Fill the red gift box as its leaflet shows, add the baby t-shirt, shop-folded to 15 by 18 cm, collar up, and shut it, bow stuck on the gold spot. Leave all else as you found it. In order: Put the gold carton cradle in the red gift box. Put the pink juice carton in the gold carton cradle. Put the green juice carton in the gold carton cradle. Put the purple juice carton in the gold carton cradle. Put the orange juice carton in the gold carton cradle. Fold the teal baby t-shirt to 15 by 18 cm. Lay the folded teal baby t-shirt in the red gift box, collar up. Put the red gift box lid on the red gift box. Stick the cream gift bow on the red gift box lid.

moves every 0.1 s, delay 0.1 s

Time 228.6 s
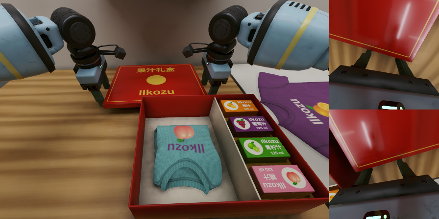C543 R534580355497599514494486599070e590531293 L450582349502599514505514401068e398533283 E497543

R499506499 L502506499
R501503500 L500503499
R503501500500500501514 L497501500500500499516
R504501502 L496501502499500499500
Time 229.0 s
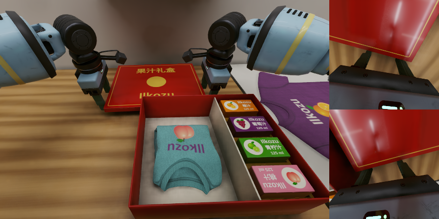C543 R534583355496599514494486599070e591532293 L450584349502599514505514401068e397534283 E497543

R503502504499500502526e500499500 L497501503499500498524e500498500
R501502505498500502500 L499502504499500497500
R500502504498500502512 L499502505499500498512
R499502503498500502500 L500503504498500498500
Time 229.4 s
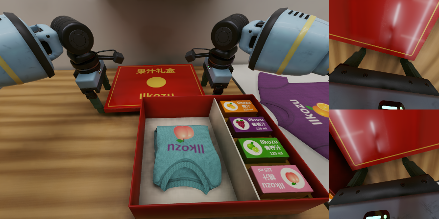C543 R535584357494599512494488599105e591533293 L448585350505599513506513401104e397535283 E497543

R499501504499500502500 L501501504499500498500
R499501502 L501500502
R498501501 L502500501
R498500500 L503500500
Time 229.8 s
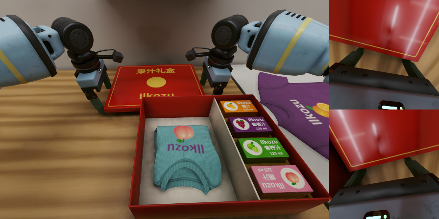C543 R535584358491599511494489599110e590534294 L449586352507599512506511401110e398536284 E497543

R498500500 L503500500
R498500500 L502500500
R498500500 L501500500
L501500500
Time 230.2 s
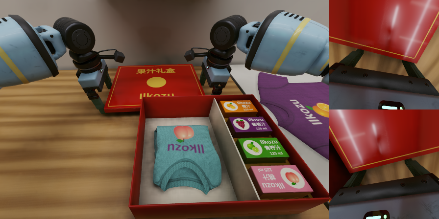C543 R534584358492599511494489599110e589534294 L450586352507599512506511401109e399536284 E497543

hold
hold
R499500500 L501500500
R498500500 L502500500
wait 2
R498498499 L502498500
R498496500 L502496500
